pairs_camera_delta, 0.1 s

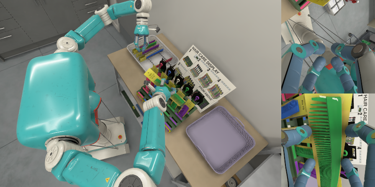R 125 -25 713, 33 -35 87, 94 6 -33, 62, tips 0 -38 123, 38 0 123, 0 37 122, -37 0 122. L 2 -252 781, -4 89 45, 80 30 -52, 16, tips 0 15 123, 15 0 123, 0 -14 123, -15 0 123. Base. Camera 981, 4 -46 -89

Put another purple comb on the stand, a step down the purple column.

R: position x=+7 y=+17 z=+13 rotation rx=+6.4 ry=+1.1 rz=+10.4 grip=-15 thumb thumb_x=+0 thumb_y=+22 thumb_z=-7 index index_x=-31 index_y=+0 index_z=-12 middle middle_x=+0 middle_y=-31 middle_z=-12 ring ring_x=+31 ring_y=+0 ring_z=-12 | L: position x=-2 y=-18 z=+38 rotation rx=+3.1 ry=-1.8 rz=-1.2 grip=-1 index index_x=+1 index_y=+0 index_z=+0 middle middle_x=+0 middle_y=+0 middle_z=-1 ring ring_x=-1 ring_y=+0 ring_z=+0 | base forward=+0 left=+0 turn_left=+0.0
